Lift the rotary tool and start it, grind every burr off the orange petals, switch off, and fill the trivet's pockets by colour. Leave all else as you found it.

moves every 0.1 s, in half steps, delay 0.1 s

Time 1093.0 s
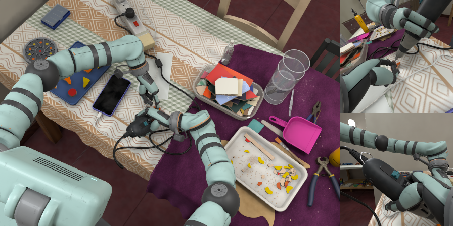C564 R498771364425557467444471578014t510514606i516545602m504536593e550724296 L503786394477592469408490538000t527435579i524408602m504467554e433727382

hold
hold
hold
hold
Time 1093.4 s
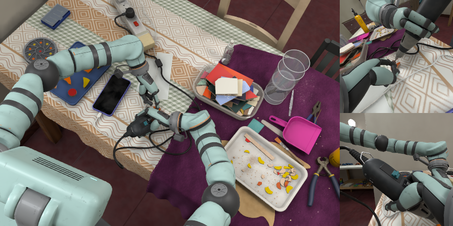C564 R498771364425557467444471578014t510514606i516545602m504536593e550724296 L503786394477592469408490538000t527435579i524408602m504467554e433727382

R502496499500498500500
hold
hold
hold
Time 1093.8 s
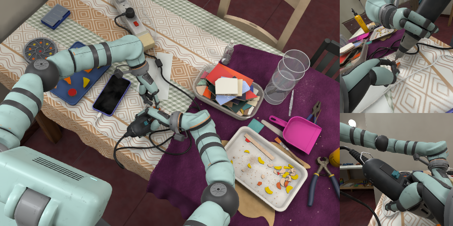C564 R498771364425557467444471577014t510514606i516545602m504536593e550724296 L503786394477592469408490538000t527435579i524408602m504467554e433727382

hold
hold
hold
Li494509503
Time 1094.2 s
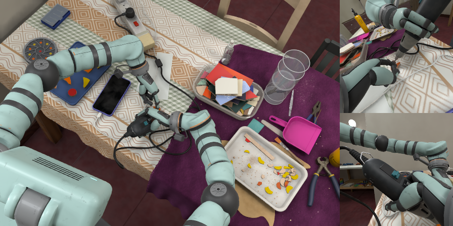C564 R498771364425557467444471577014t510514606i516545602m504536593e550724296 L503786394477592469408490538000t527435579i524408602m504467554e433727382

hold
hold
hold
hold
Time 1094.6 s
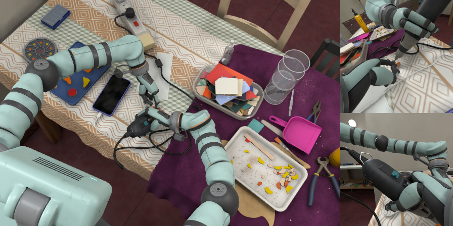C564 R498771364425557467444471577014t510514606i516545602m504536593e550724296 L503786394477592469408490538000t527435579i524407602m504467554e433727382

hold
hold
hold
R500498500
